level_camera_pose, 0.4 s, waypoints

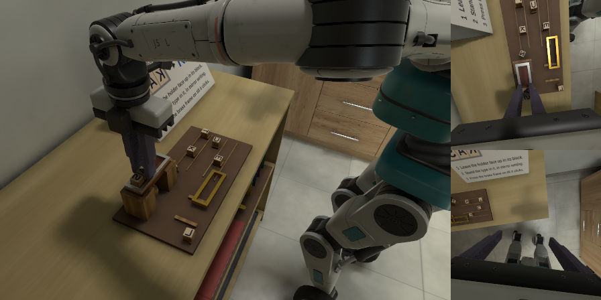R 219 248 776, 0 100 0, 64 0 77, 128. L -138 432 405, 0 100 0, 92 0 -40, 18. Base. Camera 545, 4 68 73, 100 -5 0
R555562444500600500564500577128 L465608351500600500592500460018 B500500500

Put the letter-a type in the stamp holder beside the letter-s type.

L465609351500600500592500460033
